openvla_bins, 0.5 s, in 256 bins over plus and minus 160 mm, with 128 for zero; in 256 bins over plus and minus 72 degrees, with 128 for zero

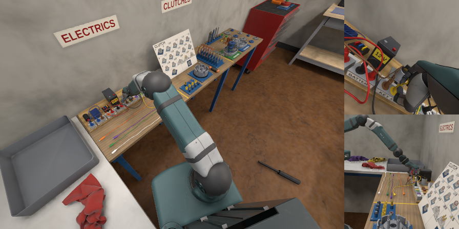R -311 -119 974, -9 49 87, -58 -73 36, 1, tips 18 34 107, 19 55 109, 6 44 72. Base. Camera 1629, 0 -59 -81

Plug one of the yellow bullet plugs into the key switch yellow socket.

130 130 134 128 128 128 0 128 131 126 129 125 126 128 128 127 128 128 128
